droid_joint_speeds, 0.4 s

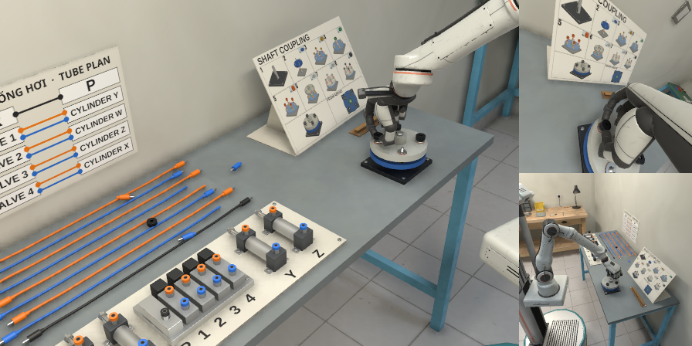R joints -21 12 122 -65 36 81, 596 124 80, 0 0 -100, 92 -40 0, 7, tips 18 46 155, 32 84 156, 9 64 98, -14 59 88, -31 58 79. Torso joints 516. Base. Camera -411 1035 880, 73 -39 -56, -50 -87 -4

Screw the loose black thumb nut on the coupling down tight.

[0.00, 0.00, 0.00, 0.00, 0.00, 0.01, 0.94, 0.002, -0.023, 0.006, -0.010, 0.022, 0.006, 0.000, 0.000, 0.000, 0.000, 0.000, 0.000, 0.000, 0.000, 0.000, 0.000, 0.000, 0.000, 0.000]
